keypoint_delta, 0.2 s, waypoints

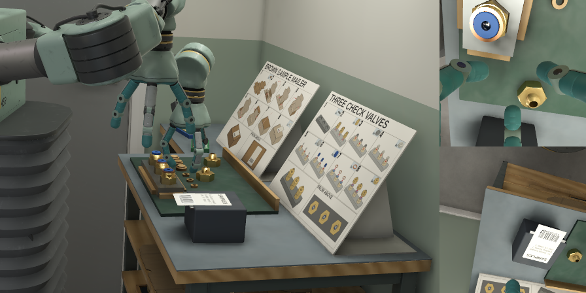R -103 316 1316, 0 100 0, 0 0 100, 142, tips 0 -82 147, 71 41 147, -71 41 147. L -42 476 1668, 0 100 0, 56 0 83, 52, tips 0 34 146, 29 -17 146, -29 -17 147. Base. Camera 572, 2 25 97, 100 -7 0

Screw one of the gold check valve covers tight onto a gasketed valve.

R500500500500500500500500500 L530503475467501517535501484t500500500i501500500m500500500 B500500500
